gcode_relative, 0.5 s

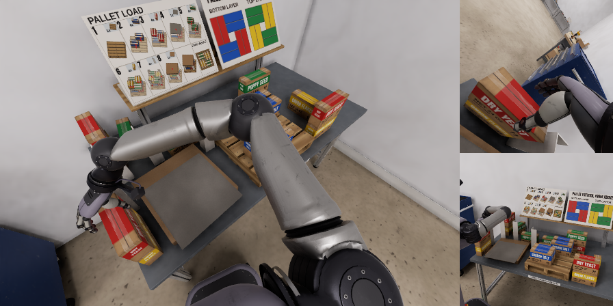R 384 195 248, 0 0 -100, -32 95 0, 75, tips 13 -4 105, 18 82 105, 3 83 106, -10 83 102. Base. Head -23 53. Camera 120 -30 730, 56 -24 -80, -39 -92 0

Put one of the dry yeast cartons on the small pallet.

G91 G1 X-2.1 Y0.7 Z-34.7 A0.0 B0.0 C0.0 S75.2
